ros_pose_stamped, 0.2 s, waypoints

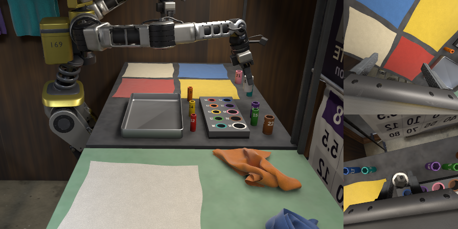R 629 -376 111, 33 -9 -94, -26 -97 0, 34. L 404 7 243, 0 0 -100, 0 -100 0, 110. Base. Camera 15 -1429 507, 25 87 -42, 96 -27 1
right_pose: {position: {x: 0.6290, y: -0.3761, z: 0.1112}, orientation: {x: 0.976, y: -0.129, z: 0.172, w: 0.024}}
right_gripper: {position: 0.0343}
left_pose: {position: {x: 0.4037, y: 0.0071, z: 0.2432}, orientation: {x: 1.000, y: 0.000, z: 0.000, w: 0.000}}
left_gripper: {position: 0.1100}
base: {forward: 0.0000, left: 0.0000, turn_left: 0.000}

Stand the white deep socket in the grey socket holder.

right_pose: {position: {x: 0.5877, y: -0.4405, z: 0.1195}, orientation: {x: 0.976, y: -0.133, z: 0.170, w: 0.023}}
right_gripper: {position: 0.0242}
left_pose: {position: {x: 0.4037, y: 0.0060, z: 0.2436}, orientation: {x: 1.000, y: 0.000, z: 0.000, w: 0.001}}
base: {forward: 0.0001, left: 0.0000, turn_left: 0.000}
